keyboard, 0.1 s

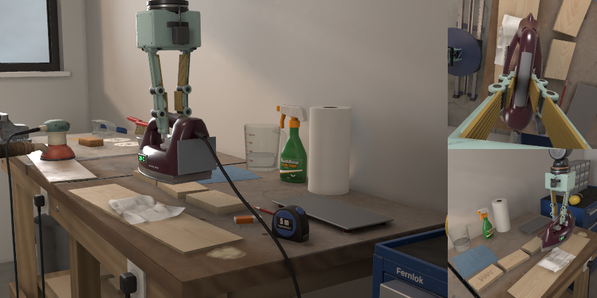R -116 141 1243, 2 100 0, 82 -1 57, 29. Camera 363, 0 16 99, 100 0 0

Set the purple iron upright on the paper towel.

> a18 f9 w8 x29
